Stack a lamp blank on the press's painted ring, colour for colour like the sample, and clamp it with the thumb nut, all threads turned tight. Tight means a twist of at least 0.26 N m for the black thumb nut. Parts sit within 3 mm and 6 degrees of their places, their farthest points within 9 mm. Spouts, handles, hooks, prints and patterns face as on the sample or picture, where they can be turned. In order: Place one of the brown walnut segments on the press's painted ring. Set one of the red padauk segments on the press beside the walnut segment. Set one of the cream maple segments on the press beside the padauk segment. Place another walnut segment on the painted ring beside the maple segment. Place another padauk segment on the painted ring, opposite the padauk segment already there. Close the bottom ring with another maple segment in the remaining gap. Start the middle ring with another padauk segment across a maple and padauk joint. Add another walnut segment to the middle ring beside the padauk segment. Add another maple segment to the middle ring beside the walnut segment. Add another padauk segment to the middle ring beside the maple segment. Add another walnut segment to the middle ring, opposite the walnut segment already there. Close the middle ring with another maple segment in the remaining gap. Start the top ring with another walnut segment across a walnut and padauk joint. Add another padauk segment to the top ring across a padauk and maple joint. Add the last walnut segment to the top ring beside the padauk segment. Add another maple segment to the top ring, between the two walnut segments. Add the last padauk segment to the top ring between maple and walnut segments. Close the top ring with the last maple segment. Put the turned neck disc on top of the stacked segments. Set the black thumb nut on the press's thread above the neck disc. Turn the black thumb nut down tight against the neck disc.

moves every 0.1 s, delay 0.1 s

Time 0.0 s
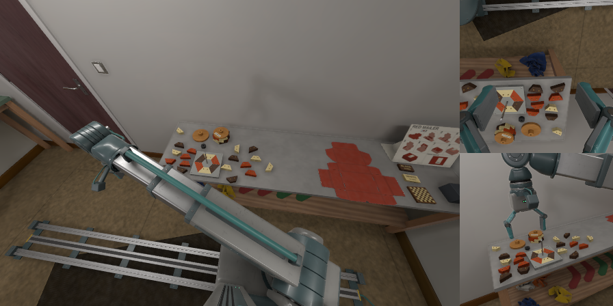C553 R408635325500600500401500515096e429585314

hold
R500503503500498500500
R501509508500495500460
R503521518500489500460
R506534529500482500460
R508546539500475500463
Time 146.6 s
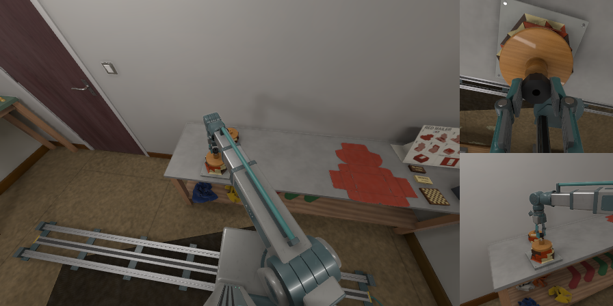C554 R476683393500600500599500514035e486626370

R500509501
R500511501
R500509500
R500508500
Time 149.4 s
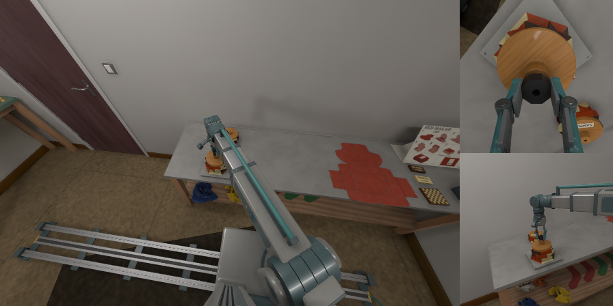C554 R476687393500600500452500588035e486629371

R500504500500579500500
R500504500500579500500
R500503500500578500500
R500503500500571500500
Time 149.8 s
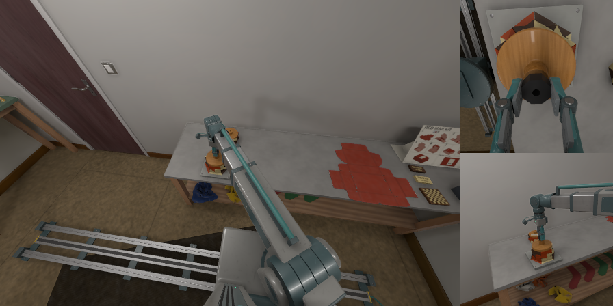C554 R476687393500600500536500593035e486629371

R500503500500560500500
R500503500500540500500
R500503500500522500500
hold
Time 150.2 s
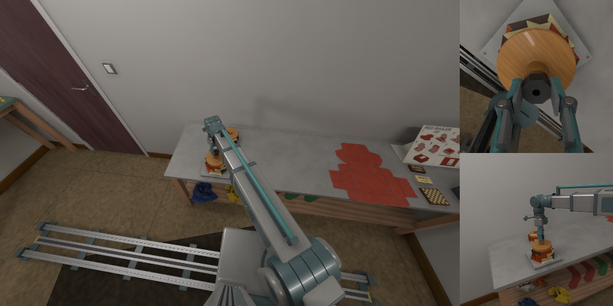C554 R476687393500600500578500562035e486629371

hold
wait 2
R500502501
R500501501500500500511
R500500501
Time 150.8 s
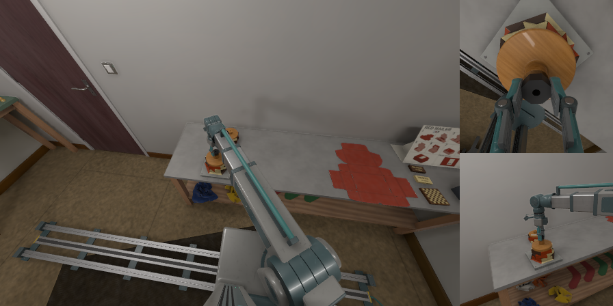C554 R476687393500600500580500560035e486629371

hold
hold
R500500499500498500500
R500500500500485500500
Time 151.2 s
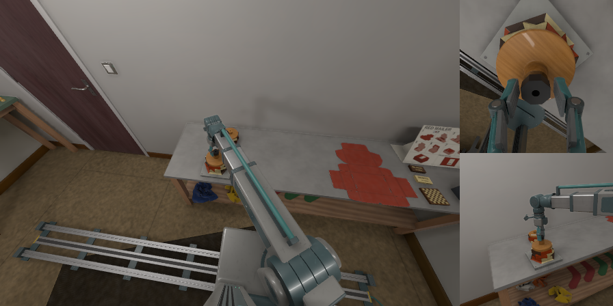C554 R476687393500600500580500560046e486629371

R500500500500469500500
R500500500500451500500
R500500500500438500500
R500500500500430500500
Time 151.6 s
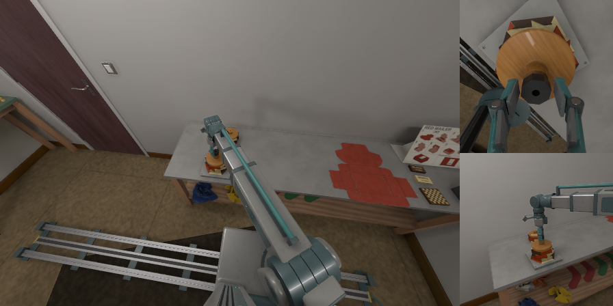C554 R476687393500600500554500584046e486629371

R500500500500427500500
R500500500500426500500
R500500500500426500500
R500500500500425500500
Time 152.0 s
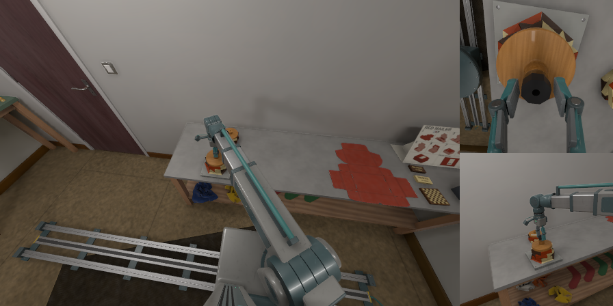C554 R476687393500600500477500597046e486629371

R500500500500425500500
R500501500500425500500
R500501500500426500500
R500500500500426500500
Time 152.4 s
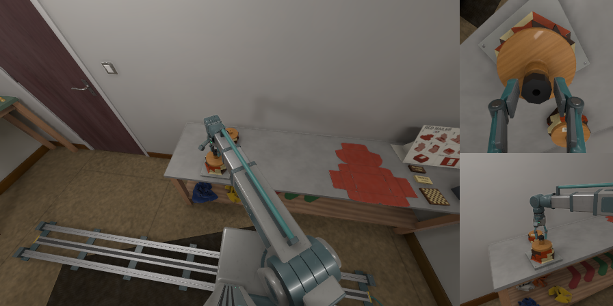C554 R476687393500600500413500549046e486629371

R500500500500426500500
R500500500500425500500
R500500500500425500500
R500500500500425500500
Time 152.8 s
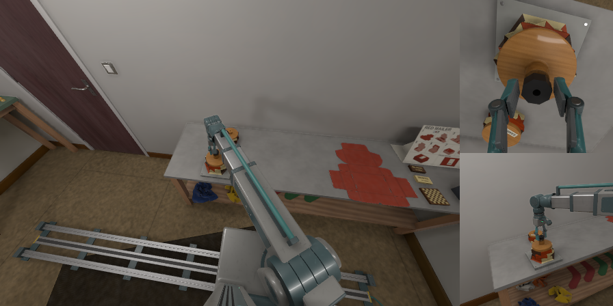C554 R476687393500600500405500469046e486629371

R500500500500426500500
R500500500500426500500
R500500500500426500500
R500500500500425500500
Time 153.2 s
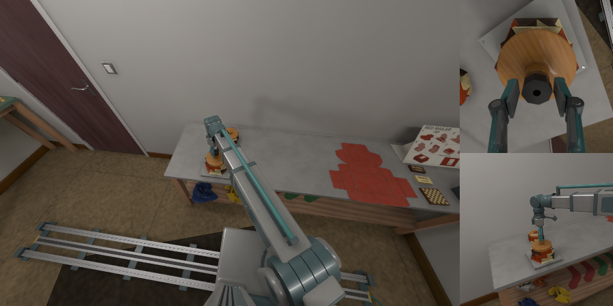C554 R476687393500600500459500409046e486629371

R500500500500425500500
R500500500500425500500
R500500500500426500500
R500500500500426500500
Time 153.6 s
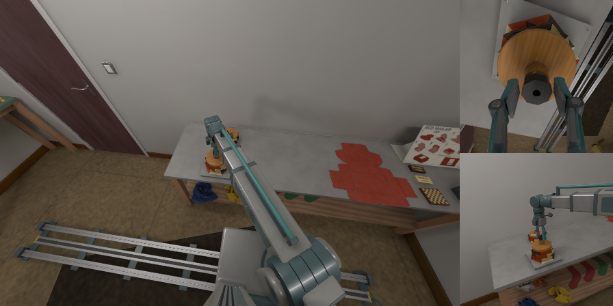C554 R476687393500600500539500408046e486629371

R500500500500427500500
R500500500500433500500
R500500500500443500460
R500500500500462500460
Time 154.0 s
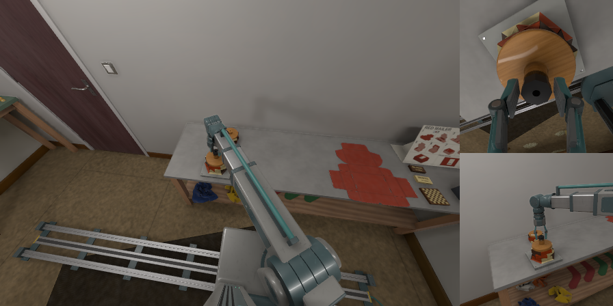C554 R476687393500600500593500463046e486629371

R500500500500480500460
hold
R500500500500498500462
hold
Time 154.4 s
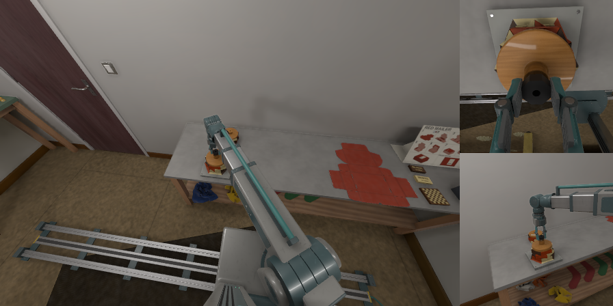C554 R476687393500600500599500487035e486629371

R500500500500503500500
R500500500500515500500
R500500500500531500500
R500500500500549500500
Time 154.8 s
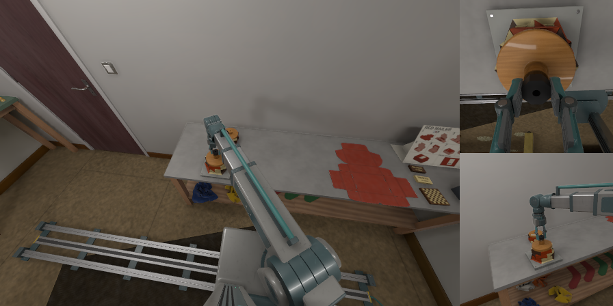C554 R476687393500600500598500480035e486629371

R500501500500563500500
R500501500500570500500
R500501500500573500500
R500501500500574500500
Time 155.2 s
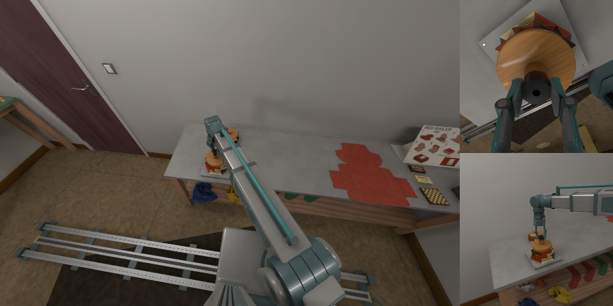C554 R476687393500600500564500423035e486629371

R500501500500575500500
R500501500500575500500
R500501500500575500500
R500501500500575500500
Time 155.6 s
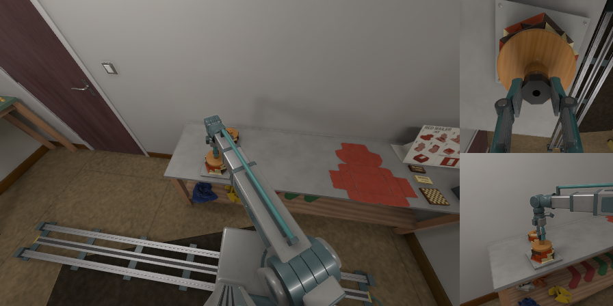C554 R476687393500600500487500401035e486629371

R500501500500575500500
R500501500500575500500
R500501500500574500500
R500501501500574500500
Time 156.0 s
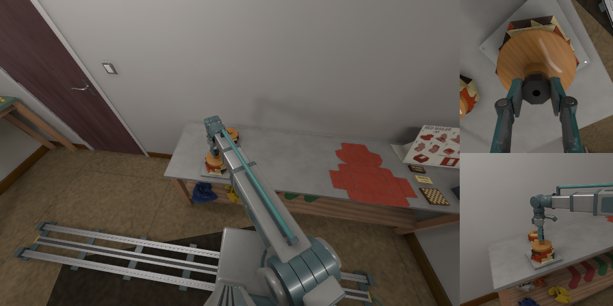C554 R476687393500600500418500443035e486630370

R500501501500575500500
R500501501500575500500
R500501501500575500500
R500501501500575500500
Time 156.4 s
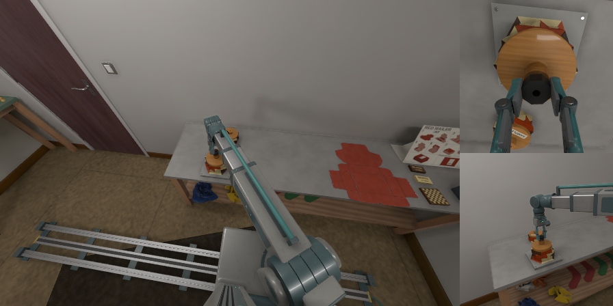C554 R476687393500600500402500522035e486630370

R500501501500575500500
R500501501500575500500
R500501501500575500500
R500501500500574500500
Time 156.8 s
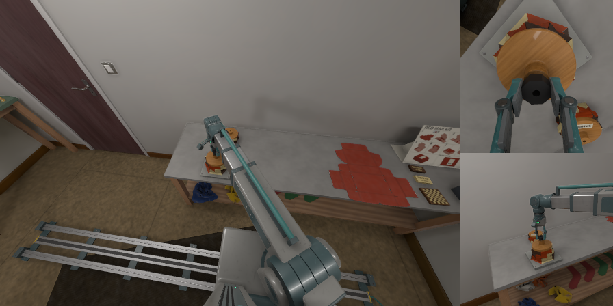C554 R476687393500600500460500592035e486630370

R500501500500574500500
R500501500500574500500
R501501500500574500500
R501500500500567500500
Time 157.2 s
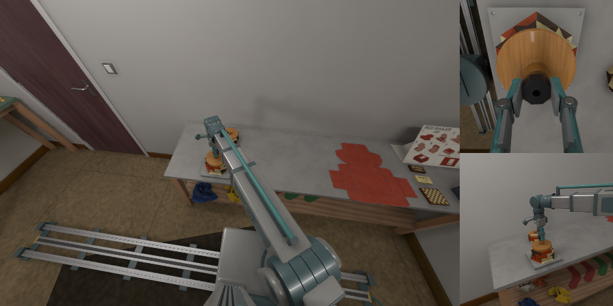C554 R476687393500600500530500595035e486630371

R501500500500557500500
R500500500500538500500
hold
hold
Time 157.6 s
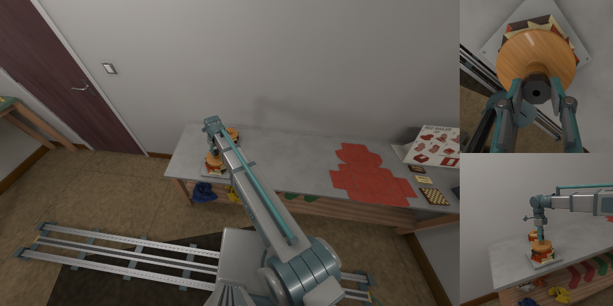C554 R476687393500600500578500562035e486630371

hold
hold
hold
R500500500500500500511
hold
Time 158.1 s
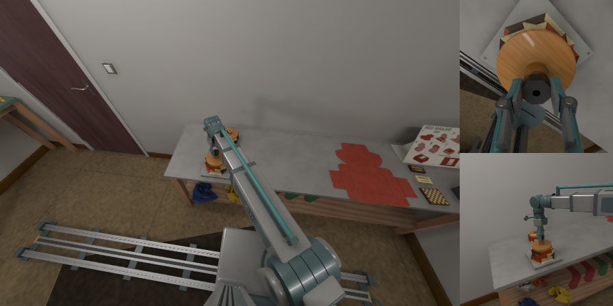C554 R476687393500600500580500559035e486630371

hold
hold
hold
hold
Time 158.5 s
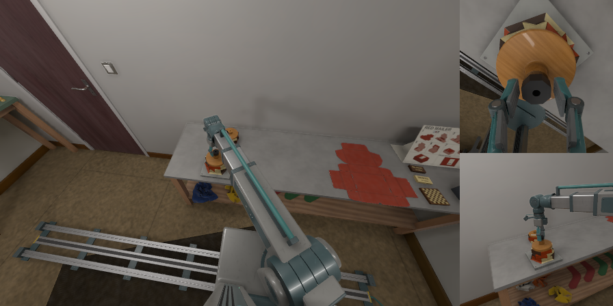C554 R476687393500600500580500559046e486630371

R500500500500492500500
R500500500500478500500
R500500500500460500500
R500500500500444500500
R500500500500433500500
